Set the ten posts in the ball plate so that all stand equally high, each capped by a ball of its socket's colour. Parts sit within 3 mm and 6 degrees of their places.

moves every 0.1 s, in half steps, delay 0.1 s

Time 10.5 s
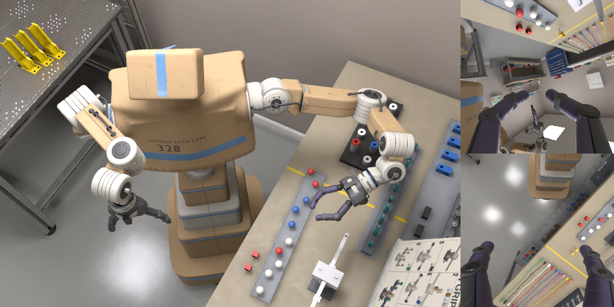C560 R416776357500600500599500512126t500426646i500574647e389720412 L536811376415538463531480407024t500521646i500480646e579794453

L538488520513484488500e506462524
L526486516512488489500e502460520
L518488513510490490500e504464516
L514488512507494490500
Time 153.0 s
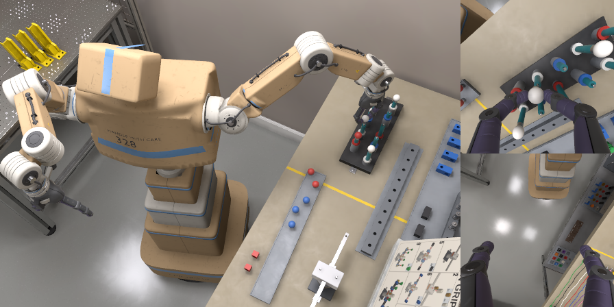C560 R362776369500600500599500485126t500426646i500574647e350720428 L589842473500600499589501546017t500516645i500481646e534743465

L497504500
hold
hold
hold
hold
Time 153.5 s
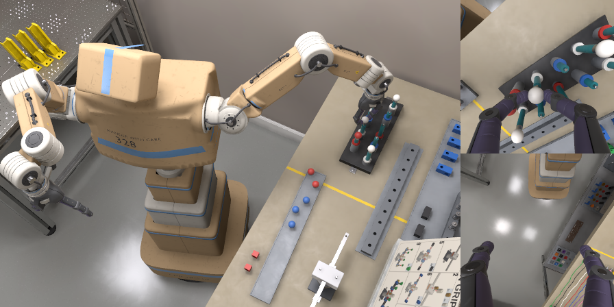C560 R362776369500600500599500485126t500426646i500574647e350720428 L589843473500600500589500546017t500516645i500481646e535744465

L500500503
L501504501
L501506501
L500506503
L498506504
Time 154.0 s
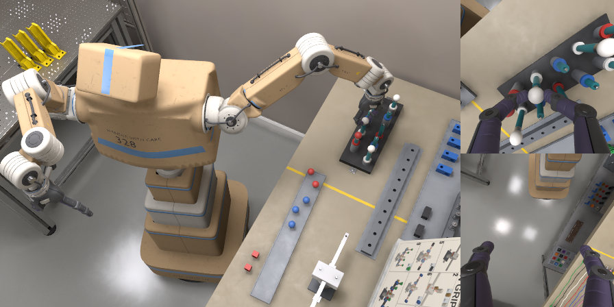C560 R362776369500600500599500485126t500426646i500574647e350720428 L589844473500600500589500546017t500516645i500481646e535745465

L497506503
L499506501
L499506501
L499504501
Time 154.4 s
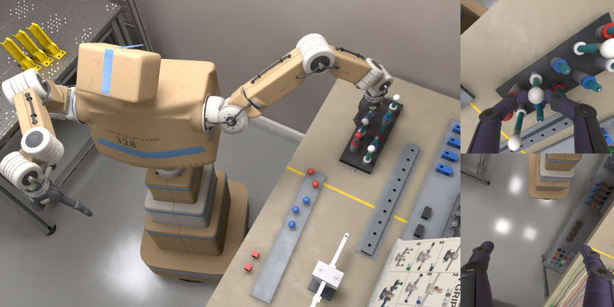C560 R361776369500600500599500485126t500426646i500574647e350720428 L589846473500600500589500546017t500516645i500481646e536746465

hold
hold
hold
hold
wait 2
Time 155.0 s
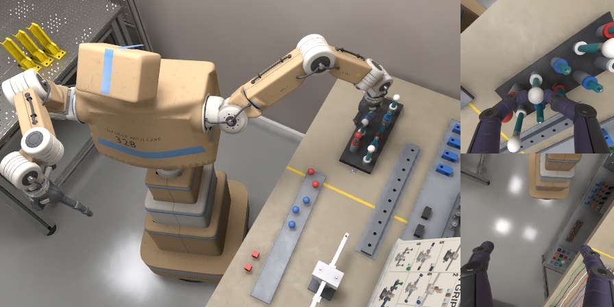C560 R361776369500600500599500485126t500426646i500574647e350720428 L589847473500600500589500546018t500516645i500481646e536746465

hold
L497500503t500490496i500516494
Lt500499500i500501500
Lt500502500i500498500
L499496501t500504500i500496500
L499482501t500508500i500494500
L497466500t500509500i500494500
L489446494500504500500t500506500i500497500
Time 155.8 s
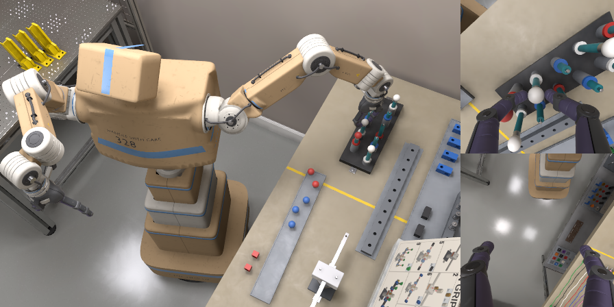C560 R362776369500600500599500485126t500426646i500574647e350720428 L589846473500600500589500546026t500520645i500477646e536746465

L481436482500508500500
L463452461500510500500
L448478442499510501500i500500501
L439502429499512501500
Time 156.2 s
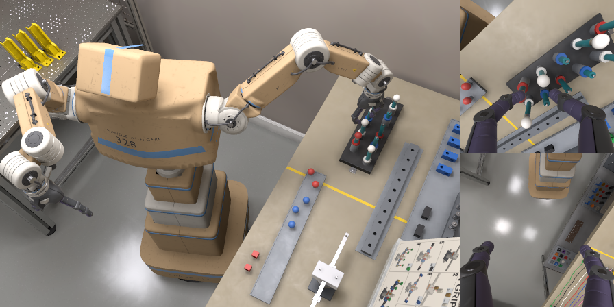C560 R361776369500600500599500485126t500426646i500574647e350720428 L585835468501600500591499542035t500526646i500474646e530737463

L434518424499512501500e484474474
L433524423499510501500
L433524423499510501500
L432524424499510501500
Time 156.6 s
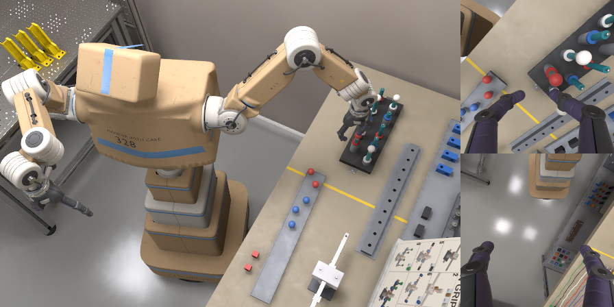C560 R362776369500600500599500486126t500426646i500574647e350720428 L572838452501600500594499534036t500526645i500474647e526730458

L432522424499510501500
L432522421499510501500
L433524423499512501500
L433524423500512500500
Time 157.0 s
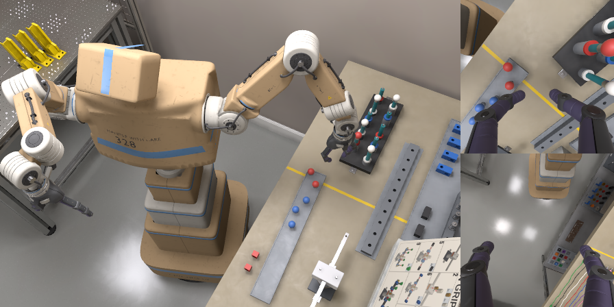C560 R361776369500600500599500485126t500426646i500574647e350720428 L558844435500600500596500527036t500526645i500474647e525728452

L432524421500510500500
L433524423499510501500
L432524421499510501500
L432522424497510500500
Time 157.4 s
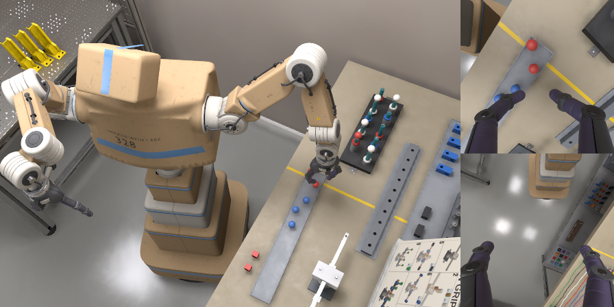C560 R361776369500600500599500485126t500426646i500574647e350720428 L544850418500600501598500519036t500526645i500474647e528731443

L432524424497510500500e513526433
L432524421499512501500
L436524426499512501500
L444524437499510501500
